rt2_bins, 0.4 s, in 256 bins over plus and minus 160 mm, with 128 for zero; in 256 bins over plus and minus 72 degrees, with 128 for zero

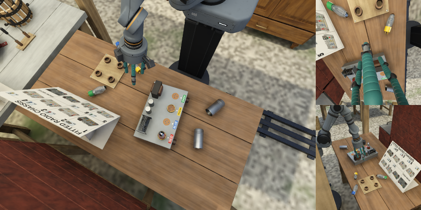R 495 -162 170, 18 -10 -98, -87 -47 -11, 70. Base. Camera 743 122 820, -24 -17 -95, -46 89 -4

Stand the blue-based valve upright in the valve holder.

0 82 70 118 127 132 122 116 128 128 128
